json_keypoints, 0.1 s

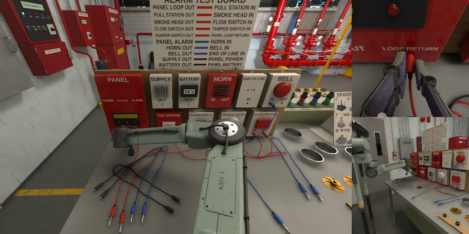R 780 361 69, 76 21 -62, 26 -96 -1, 13. Base. Camera 242 21 567, 82 20 -53, 24 -97 0
{"arm": {"points": [689.2, 336.1, 143.7, 775.7, 377.3, 69.5, 784.3, 345.7, 69.3]}, "base": [0.0, 0.0, 0.000]}

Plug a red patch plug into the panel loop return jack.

{"arm": {"points": [691.1, 338.1, 141.9, 777.3, 383.4, 68.4, 788.5, 340.9, 68.4]}, "base": [-0.2, -0.1, 0.000]}
